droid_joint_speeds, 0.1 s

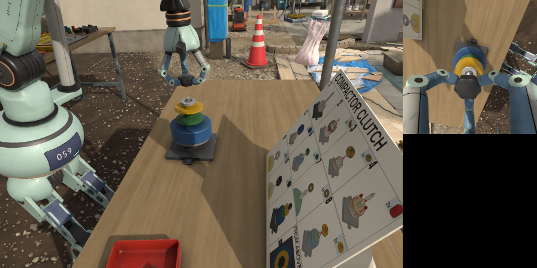R joints -12 18 86 -3 66 -166, 495 104 219, 1 0 -100, -100 2 -1, 36, tips 0 -30 133, 21 11 132, -22 11 132. Torso joints 216. Base. Camera 837 -500 480, -38 76 -52, 91 42 -6

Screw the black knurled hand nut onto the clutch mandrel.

[-0.07, -0.07, 0.09, -0.05, -0.09, 0.02, 0.85, 0.000, 0.000, 0.000, 0.000, 0.000, 0.000, 0.000, 0.000, 0.000, 0.000, 0.000, 0.000, 0.00]
